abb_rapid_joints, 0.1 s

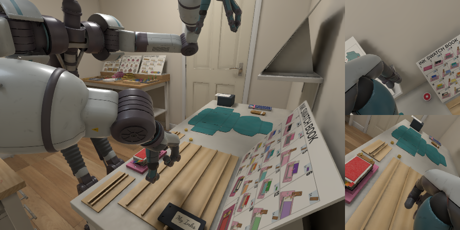R joints 99 50 -95 99 108 -50 -52, 661 -131 76, -1 0 -100, 3 100 0, 34, tips 23 21 139, 23 96 140, 9 54 92. L joints 102 53 -46 118 68 -105 51, 659 240 496, 0 0 -100, -100 0 0, 119, tips 22 14 152, 30 -130 154, 6 -130 154. Torso joints 484. Base. Camera 906 -455 412, -51 78 -36, 84 54 -2
T_ROB_R: MoveAbsJ [98.7,50.2,-94.5,99.1,108.1,-49.8,-51.8], vmax, fine, tool0;
T_ROB_R: g_MoveTo 33.8;
T_ROB_R: Set_thumb [23.4,20.7,138.7];
T_ROB_R: Set_index [23.2,95.7,140.5];
T_ROB_R: Set_middle [8.5,54.1,92.5];
T_ROB_L: MoveAbsJ [102.3,52.6,-45.7,117.6,67.7,-105.0,51.3], vmax, fine, tool0;
T_ROB_L: g_MoveTo 119.0;
T_ROB_L: Set_thumb [21.5,13.6,151.9];
T_ROB_L: Set_index [29.9,-129.7,153.6];
T_ROB_L: Set_middle [5.8,-130.2,154.5];
Set_torso [483.7];
Set_base [0.0,0.0,0.0];

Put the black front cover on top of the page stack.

T_ROB_R: MoveAbsJ [97.9,49.8,-92.6,91.9,112.6,-53.3,-60.0], vmax, fine, tool0;
T_ROB_R: g_MoveTo 34.4;
T_ROB_R: Set_thumb [23.4,20.7,138.6];
T_ROB_R: Set_index [23.1,95.7,140.5];
T_ROB_R: Set_middle [8.6,54.1,92.6];
T_ROB_L: MoveAbsJ [102.3,52.6,-45.7,117.6,67.8,-105.0,51.4], vmax, fine, tool0;
Set_base [0.1,0.1,0.0];
